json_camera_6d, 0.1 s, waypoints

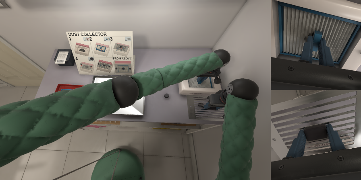R 395 88 626, 6 41 91, -100 -5 8, 43. L 416 -65 775, 6 41 91, -100 -5 8, 13. Base. Camera 775, -6 -42 -91
{"right": {"position": [0.395, 0.088, 0.626], "rotation": [-0.078, 0.909, -0.410, -0.995, -0.048, 0.083], "gripper": 0.043}, "left": {"position": [0.416, -0.065, 0.775], "rotation": [-0.077, 0.909, -0.409, -0.995, -0.047, 0.083], "gripper": 0.013}, "base": [0.000, 0.000, 0.000]}

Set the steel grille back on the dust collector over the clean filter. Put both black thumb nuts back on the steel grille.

{"right": {"position": [0.395, 0.088, 0.626], "rotation": [-0.072, 0.909, -0.410, -0.996, -0.042, 0.082], "gripper": 0.033}, "left": {"position": [0.416, -0.066, 0.775], "rotation": [-0.077, 0.910, -0.408, -0.995, -0.046, 0.084], "gripper": 0.038}, "base": [0.000, 0.000, -0.001]}
